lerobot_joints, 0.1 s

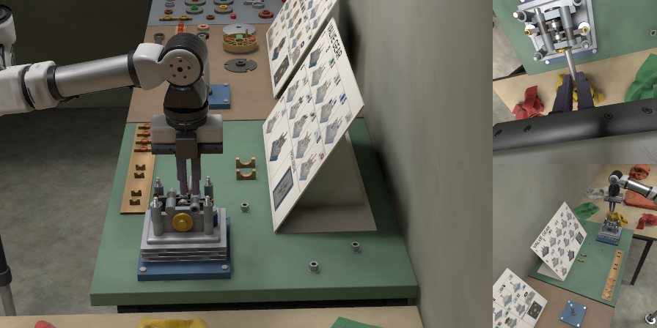R joints 81 104 -81 72 -78 103 -97, 668 -412 181, -1 0 -100, 100 0 -1, 8. Torso joints 584. Base. Camera 749 -1532 890, 1 86 -51, 100 -2 -1
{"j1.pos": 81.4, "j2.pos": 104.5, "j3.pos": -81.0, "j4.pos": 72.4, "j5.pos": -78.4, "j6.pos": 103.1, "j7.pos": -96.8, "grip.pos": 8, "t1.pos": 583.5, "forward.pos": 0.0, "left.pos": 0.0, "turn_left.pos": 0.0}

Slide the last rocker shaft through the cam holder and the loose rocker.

{"j1.pos": 81.4, "j2.pos": 101.3, "j3.pos": -83.5, "j4.pos": 72.8, "j5.pos": -81.3, "j6.pos": 99.6, "j7.pos": -97.5, "grip.pos": 0, "t1.pos": 583.6, "forward.pos": 0.2, "left.pos": -0.2, "turn_left.pos": 0.0}
